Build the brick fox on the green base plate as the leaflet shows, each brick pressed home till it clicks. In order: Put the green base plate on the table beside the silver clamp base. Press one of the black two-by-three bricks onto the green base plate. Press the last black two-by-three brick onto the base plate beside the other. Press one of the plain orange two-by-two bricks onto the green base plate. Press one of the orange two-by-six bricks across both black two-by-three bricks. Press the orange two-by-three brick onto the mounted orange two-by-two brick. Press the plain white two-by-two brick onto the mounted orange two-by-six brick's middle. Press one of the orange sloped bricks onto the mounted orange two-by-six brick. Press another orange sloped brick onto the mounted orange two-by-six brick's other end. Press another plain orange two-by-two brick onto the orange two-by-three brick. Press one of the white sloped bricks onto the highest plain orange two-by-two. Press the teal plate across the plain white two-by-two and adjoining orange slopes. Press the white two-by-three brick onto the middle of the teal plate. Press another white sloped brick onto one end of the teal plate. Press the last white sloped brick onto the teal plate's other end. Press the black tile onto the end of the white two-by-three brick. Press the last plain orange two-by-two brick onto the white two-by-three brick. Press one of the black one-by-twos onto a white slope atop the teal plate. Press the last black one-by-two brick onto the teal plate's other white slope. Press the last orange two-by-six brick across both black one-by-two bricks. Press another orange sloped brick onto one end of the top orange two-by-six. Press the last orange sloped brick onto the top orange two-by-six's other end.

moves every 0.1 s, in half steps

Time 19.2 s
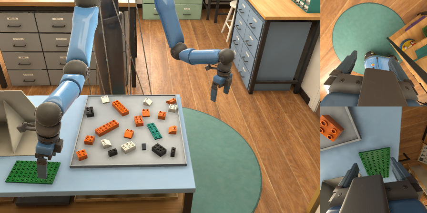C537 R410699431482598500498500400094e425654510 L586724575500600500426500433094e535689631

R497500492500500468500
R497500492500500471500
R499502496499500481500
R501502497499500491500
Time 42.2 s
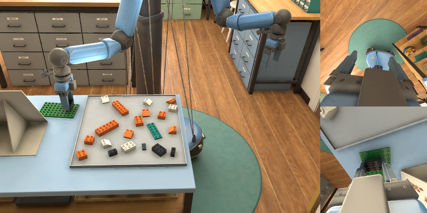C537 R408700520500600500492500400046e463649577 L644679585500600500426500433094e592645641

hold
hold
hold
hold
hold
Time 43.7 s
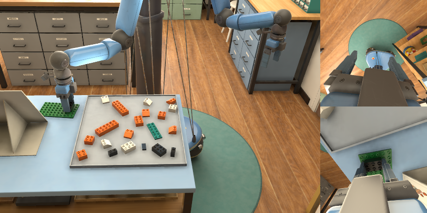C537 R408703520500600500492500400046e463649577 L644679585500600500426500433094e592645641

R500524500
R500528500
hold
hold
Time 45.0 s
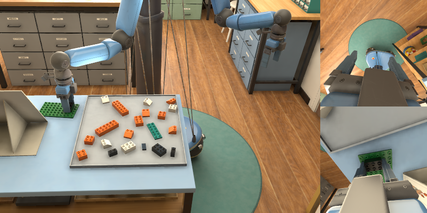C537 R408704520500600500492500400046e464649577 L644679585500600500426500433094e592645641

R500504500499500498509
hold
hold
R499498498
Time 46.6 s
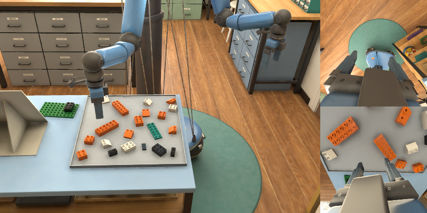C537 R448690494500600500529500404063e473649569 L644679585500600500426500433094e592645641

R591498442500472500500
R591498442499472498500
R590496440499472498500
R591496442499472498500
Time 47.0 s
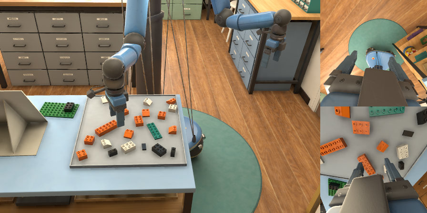C537 R469689480500600500549500413063e479646560 L644679585500600500426500433094e592645641

R591498442499474498500
R590498440500474500500
R590496440500474500500
R591496442499478498500
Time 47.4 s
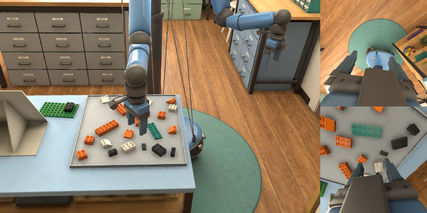C537 R489688467500600501565501424063e486639548 L644679585500600500426500433094e592645641

R590502443499480498500
R585510444499484498500
R567522456499490498500
R546532471
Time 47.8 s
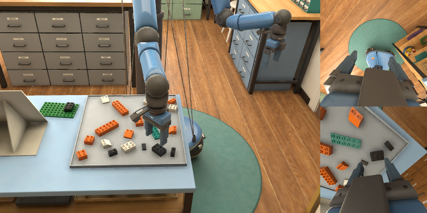C537 R506691457500600501572500431063e494629536 L644679585500600500426500433094e592645641

R521530485
R504520495
R497512499
R497508499
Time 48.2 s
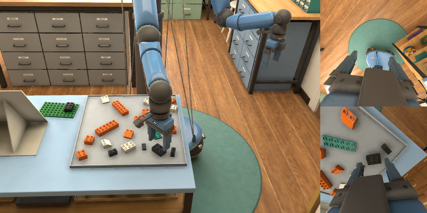C537 R507695456501600500572500431063e495626534 L644679585500600500426500433094e592645641

hold
hold
hold
R500510500500502500500
R498518501
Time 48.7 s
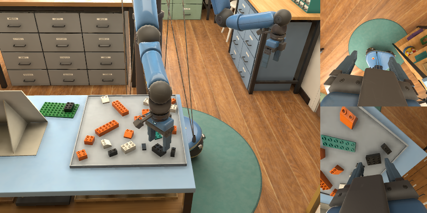C537 R507696456501600500572500430063e495626534 L644679585500600500426500433094e592645641

R498524501
R500526500
R500526500
R501526497498500501474
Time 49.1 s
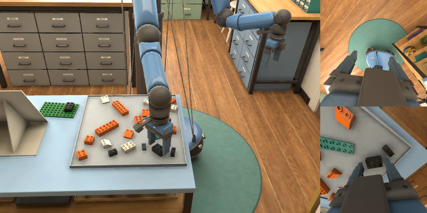C537 R507701456501600500572500430063e495625533 L644679585500600500426500433094e592645641

R501520497
R500512500500500500500
R500506500
hold
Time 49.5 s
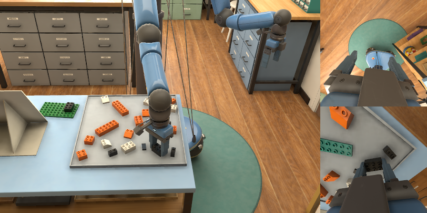C537 R507704456500600500572500430047e495624532 L644679585500600500426500433094e592645641

hold
R499502498500500500490
R499502498500500500490
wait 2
R500482500
R498460501
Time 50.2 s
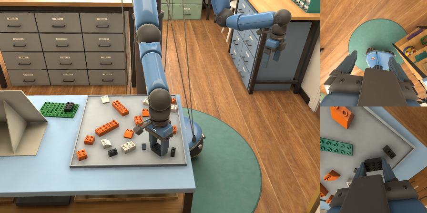C537 R507702456500600500572500430046e495625532 L644679585500600500426500433094e592645641

R484452509500502500500
R465454519500504500500
R439466535500510500500
R416480548503516501500
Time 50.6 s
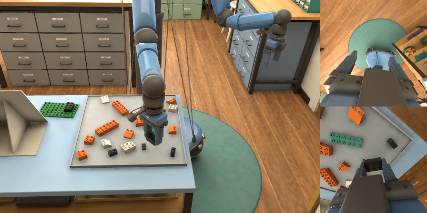C537 R500692460500600499569499427046e491633540 L644680585500600500426500433094e593645641

R404494554503518501500
R402500555500520500500
R400502557500522500500
R402502555503524501500
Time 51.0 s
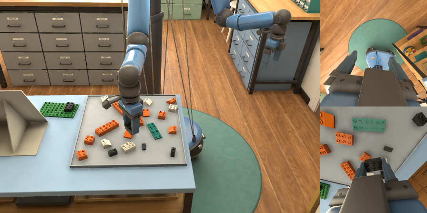C537 R478690472501600499557499418046e482641552 L644679585500600500426500433094e592645641

R402502555503526501500
R402502555501526502500
R402502555501526502500
R404502554500526500500
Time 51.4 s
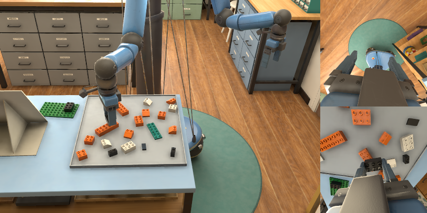C537 R457690484500600500540500408046e475646561 L644679585500600500426500433094e593645641

R404502554500526500500
R404502554501524502500
R404500554501524502500
R403500557501526502500
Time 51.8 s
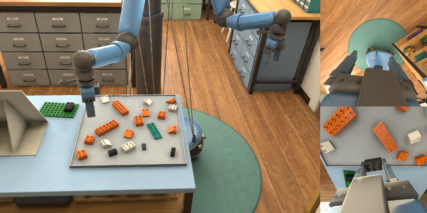C537 R435690496501600500521500402046e469647567 L644679585500600500426500433094e593645641

R404500554501524502500
R404500554500522500500
R404500554500522500500
R404502554501520502500
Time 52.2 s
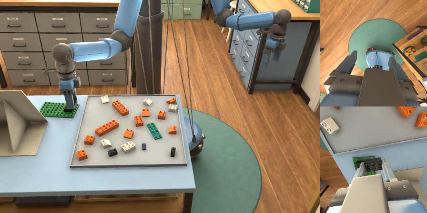C537 R414689508501600500503500400046e462647570 L644679585500600500426500433094e593645641

R404506554501518502500
R409512551501514502500
R428526540501508502500
R450536527
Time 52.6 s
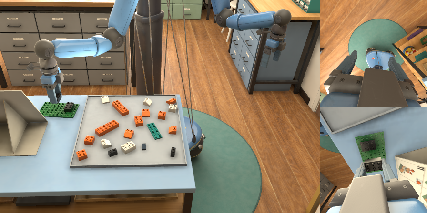C537 R395692519501600500493500400046e454645572 L644679585500600500426500433094e593645641

R475530513498500501500
R492520503
R502512499
R503508501
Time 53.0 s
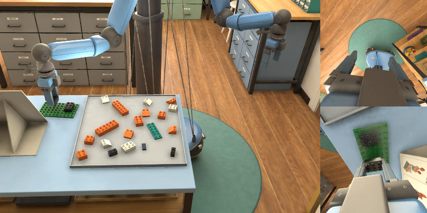C537 R392697521500600500493500400046e453644572 L644679585500600500426500433094e592645641

hold
hold
hold
hold
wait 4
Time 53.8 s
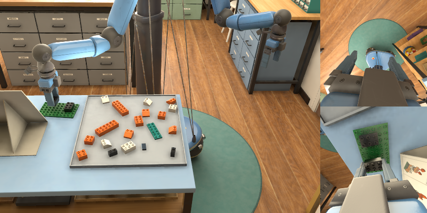C537 R392697521500600500493500400046e453645572 L644679585500600500426500433094e592645641

R500512500
R501522502
R503524501
R500524500
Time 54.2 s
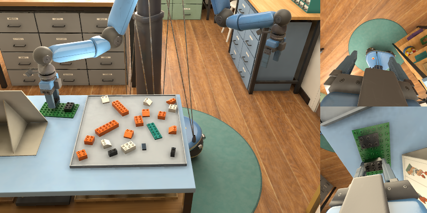C537 R392700521500600500493500400046e453645573 L644679585500600500426500433094e592645641

R500520500
R499516498
R500518500
R500520500
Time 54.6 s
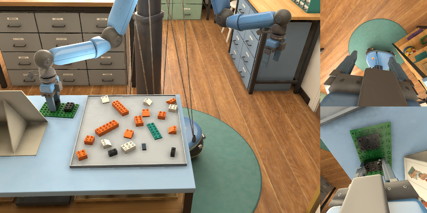C537 R392703521500600500493500400046e453645572 L644679585500600500426500433094e592645641

R500526500
R500528500
R500524500
hold
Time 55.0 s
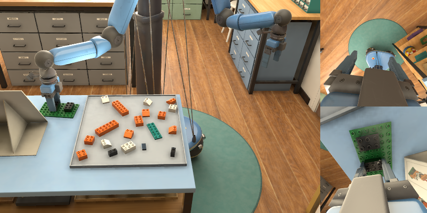C537 R392704521500600499493499400046e453644572 L645680585500600500426499433094e592645641

R500514500
R500506500
R500504500
hold
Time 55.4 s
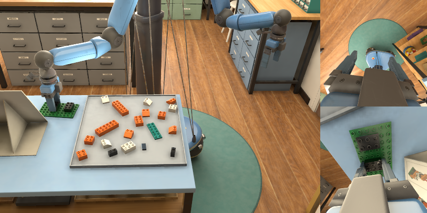C537 R392704521500600500493500400046e453645573 L644680585500600500426500433094e592645641

hold
R501504502500500500510
R501504502500500500509
hold
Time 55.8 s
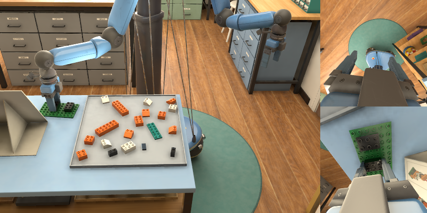C537 R392704521500600500493500400050e453645573 L644679585500600500426500433094e592645641

hold
R499498498
R499480498
R501462497500500500492
